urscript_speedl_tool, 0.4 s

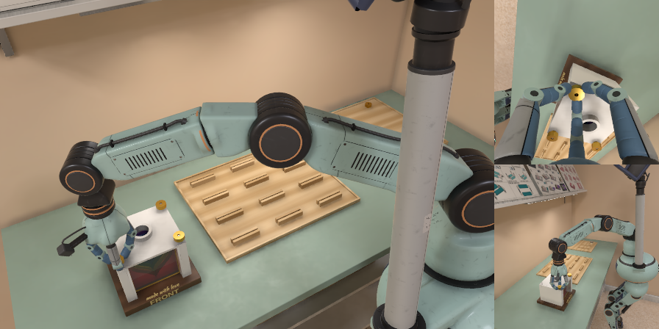R -304 718 586, 0 100 0, -38 0 92, 20, tips 0 -17 146, 16 8 147, -15 10 146. Base. Camera 876, -2 62 78, 100 4 0

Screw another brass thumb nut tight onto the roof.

speedl(in_tool([0.001, 0.000, 0.000, -0.01, 0.00, 2.02]), a=5)
rq_move(246)
set_thumb([0.000, 0.000, 0.000])
set_index([0.000, 0.000, 0.000])
set_middle([0.000, 0.000, 0.000])
set_base([0.000, 0.000, 0.000])
